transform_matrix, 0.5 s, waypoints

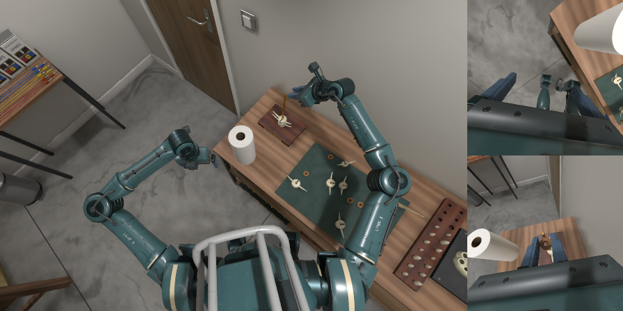R 692 -142 289, 48 58 -66, 77 -64 0, 23. L 418 214 252, 0 0 -100, 0 -100 0, 110. Base. Camera 146 -31 1032, 36 14 -92, 3 -99 -14
right matrix: 0.421 0.769 0.481 0.692 0.508 -0.639 0.577 -0.142 0.751 0.001 -0.660 0.289; gripper: 0.023
left matrix: 1.000 0.000 0.000 0.418 0.000 -1.000 0.000 0.214 0.000 0.000 -1.000 0.252; gripper: 0.110
base: 0.000 0.000 0.000

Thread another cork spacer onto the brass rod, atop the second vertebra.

right matrix: 0.426 0.763 0.486 0.706 0.504 -0.647 0.572 -0.116 0.751 0.001 -0.660 0.278; gripper: 0.017
